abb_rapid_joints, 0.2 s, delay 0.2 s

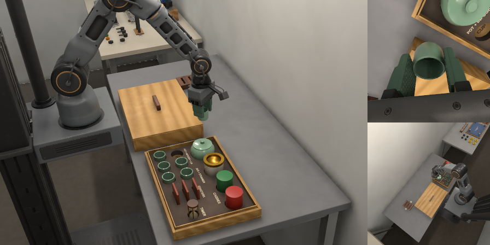R joints 13 31 112 1 36 39, 472 -97 955, 0 1 -100, -80 -61 -1, 41. Torso joints 581. Base. Camera 63 -1280 1725, 23 81 -55, 95 -32 -7
MoveAbsJ [13.4,31.5,112.1,0.6,36.4,38.8], vmax, fine, tool0;
g_MoveTo 40.7;
Set_torso [580.7];
Set_base [0.0,0.0,0.0];

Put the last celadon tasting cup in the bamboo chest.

MoveAbsJ [22.9,24.3,128.9,0.5,26.9,46.9], vmax, fine, tool0;
g_MoveTo 37.2;
